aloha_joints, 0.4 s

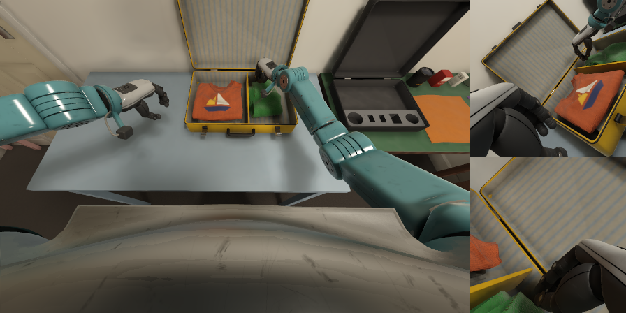R joints 49 7 -29 58 28 -31 -5, 711 -97 72, 40 17 -90, 83 35 44, 0, tips 14 41 124, 21 51 125, 4 50 125. L joints 67 76 -76 136 33 -47 56, 451 228 178, 24 -10 -97, -89 38 -26, 28, tips 15 -25 124, 21 -68 125, 4 -69 125. Torso joints 302. Base. Head 1 66. Camera 130 1 553, 41 0 -91, 1 -100 0
[1.165, 1.326, -1.328, 2.376, 0.568, -0.814, 0.971, 0.29, 0.015, -0.025, 0.124, 0.021, -0.068, 0.125, 0.004, -0.069, 0.125, 0.855, 0.125, -0.508, 1.012, 0.492, -0.535, -0.084, 0.00, 0.014, 0.041, 0.124, 0.021, 0.051, 0.125, 0.004, 0.050, 0.125, 0.302, 0.000, 0.000, 0.000, 0.009, 1.153]

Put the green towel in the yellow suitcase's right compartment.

[1.165, 1.326, -1.328, 2.376, 0.567, -0.814, 0.971, 0.29, 0.015, -0.025, 0.124, 0.021, -0.068, 0.125, 0.004, -0.069, 0.125, 0.828, 0.162, -0.487, 1.128, 0.457, -0.660, -0.033, 0.00, 0.015, 0.045, 0.123, 0.021, 0.049, 0.124, 0.004, 0.049, 0.125, 0.302, 0.000, 0.000, 0.000, 0.009, 1.153]
